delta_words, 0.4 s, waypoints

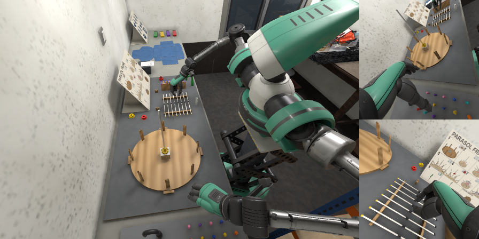R -34 715 908, 4 99 -16, -98 1 -19, 4, tips 15 33 124, 16 60 125, 6 44 74, -10 40 66, -21 39 60. L 91 597 182, 0 100 -1, 68 0 -73, 96, tips 15 12 123, 21 -106 124, 4 -106 125, -12 -107 122, -28 -104 102. Base. Camera 826, -1 73 69, 100 2 0

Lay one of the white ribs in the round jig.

R right 4 down 4 away 15 tipnear 3 cw 3 open 1t500500500i500500500m500500500r500500500l500500499 L right 0 ccw 1 B500500500
